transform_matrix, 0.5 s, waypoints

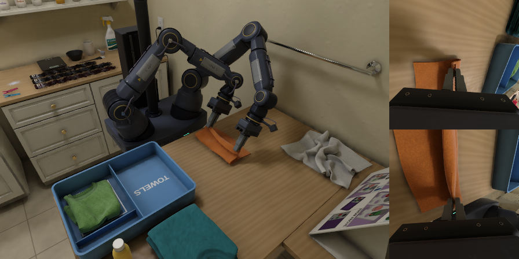R 282 119 64, 0 -56 -83, 0 -83 56, 5. L 465 111 58, -1 -55 -83, 0 -83 55, 4. Base. Camera 966 -480 733, -64 48 -61, 60 80 0
right matrix: 1.000 -0.004 -0.003 0.282 -0.005 -0.828 -0.561 0.119 0.000 0.561 -0.828 0.064; gripper: 0.005
left matrix: 1.000 -0.003 -0.005 0.465 -0.006 -0.833 -0.554 0.111 -0.003 0.554 -0.833 0.058; gripper: 0.004
base: 0.000 0.000 0.000

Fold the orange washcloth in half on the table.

right matrix: 1.000 -0.004 -0.004 0.282 -0.006 -0.721 -0.693 0.159 0.000 0.693 -0.721 0.031; gripper: 0.007
left matrix: 1.000 -0.003 -0.006 0.465 -0.007 -0.722 -0.692 0.145 -0.002 0.692 -0.722 0.031; gripper: 0.001
